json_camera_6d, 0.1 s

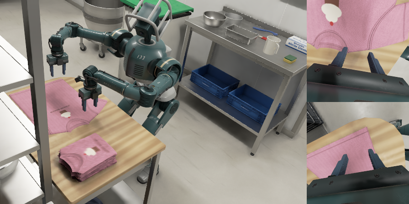R -559 -169 1832, -15 81 57, 82 -22 52, 58. L -335 24 1646, -14 80 59, 72 -33 61, 58. Base. Camera 1892, 14 -80 -58
{"right": {"position": [-0.559, -0.169, 1.832], "rotation": [-0.546, -0.548, 0.633, 0.825, -0.221, 0.520], "gripper": 0.058}, "left": {"position": [-0.335, 0.024, 1.646], "rotation": [-0.686, -0.504, 0.525, 0.715, -0.332, 0.615], "gripper": 0.058}, "base": [0.000, 0.000, 0.000]}

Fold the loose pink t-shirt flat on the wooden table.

{"right": {"position": [-0.562, -0.169, 1.833], "rotation": [-0.557, -0.545, 0.627, 0.818, -0.228, 0.529], "gripper": 0.058}, "left": {"position": [-0.335, 0.024, 1.646], "rotation": [-0.686, -0.505, 0.524, 0.715, -0.333, 0.615], "gripper": 0.058}, "base": [0.000, 0.000, 0.000]}
